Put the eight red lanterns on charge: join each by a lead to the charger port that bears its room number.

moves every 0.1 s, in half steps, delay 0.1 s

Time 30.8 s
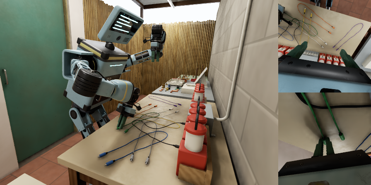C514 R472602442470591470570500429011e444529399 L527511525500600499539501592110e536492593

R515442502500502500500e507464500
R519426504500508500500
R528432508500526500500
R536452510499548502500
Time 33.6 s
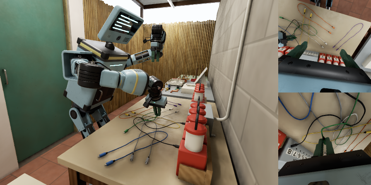C514 R529584454522591536415500553011e448521400 L527511525500600499539501592110e536492593

R545500499500566500500
R543500498500566500500e531484518
R542500500498568499500e535482523
R542498500498568499500e541488529
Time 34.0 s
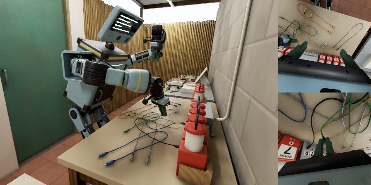C514 R538584454536591521451500587011e453519403 L527511525500600499539501592110e536492593

R541498497500568500500e543494533
R540500496500568500500e543496533
R539500498498566499500e546498539
R540502499498564499500e549502546
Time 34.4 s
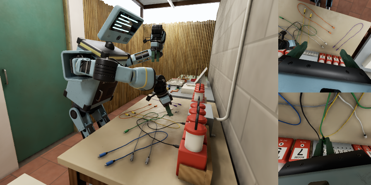C514 R547584453542591501499500600011e462517410 L527511525500600499539501592110e536492593

R548512498499554497500e549510550
R550532498500538500500e546522551
R546534497500520500500
R532528498
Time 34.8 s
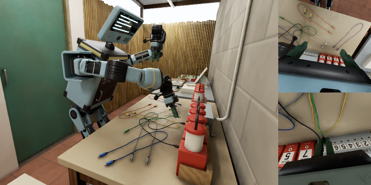C514 R557587453539591484537500593011e473520421 L527511525500600499539501592110e536492593

R516514500
hold
R500500500
hold
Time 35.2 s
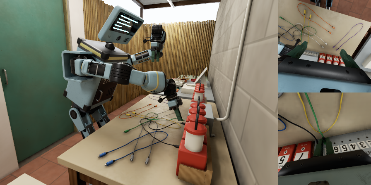C514 R561591453539591483540500592011e476522424 L527511525500600499539501592110e536492593

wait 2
R507506500
R515512498
R522512494
R521504492
